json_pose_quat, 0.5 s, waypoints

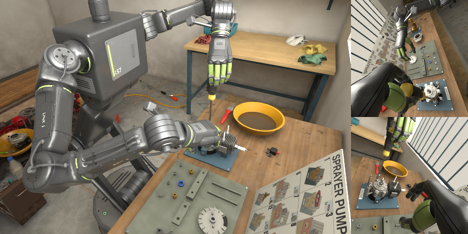R 477 -140 1012, -3 33 -95, 49 83 27, 46, tips 15 16 124, 23 77 125, 6 77 125, -10 40 66, -21 39 59. L 418 70 1114, -1 0 -100, -36 93 1, 24, tips 13 -27 124, 18 -64 125, 3 -66 125, -13 -60 121, -28 -62 109. Base. Camera 651 -596 1476, -40 70 -60, 87 48 -2
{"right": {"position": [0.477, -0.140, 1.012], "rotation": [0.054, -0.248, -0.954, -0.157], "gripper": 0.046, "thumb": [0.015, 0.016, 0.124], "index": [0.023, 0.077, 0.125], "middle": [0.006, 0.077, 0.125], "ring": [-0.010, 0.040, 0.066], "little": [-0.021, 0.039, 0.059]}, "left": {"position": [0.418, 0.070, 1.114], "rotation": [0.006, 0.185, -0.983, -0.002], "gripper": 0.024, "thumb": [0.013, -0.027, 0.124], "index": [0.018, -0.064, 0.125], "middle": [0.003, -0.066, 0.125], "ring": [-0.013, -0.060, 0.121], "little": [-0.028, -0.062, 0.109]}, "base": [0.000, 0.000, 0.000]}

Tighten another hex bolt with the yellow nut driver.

{"right": {"position": [0.477, -0.140, 1.013]}, "left": {"position": [0.418, 0.071, 1.111], "rotation": [0.007, 0.143, -0.990, -0.003], "gripper": 0.008, "thumb": [0.019, -0.063, 0.109], "index": [0.019, -0.039, 0.114], "middle": [0.004, -0.053, 0.120], "ring": [-0.013, -0.061, 0.122]}}
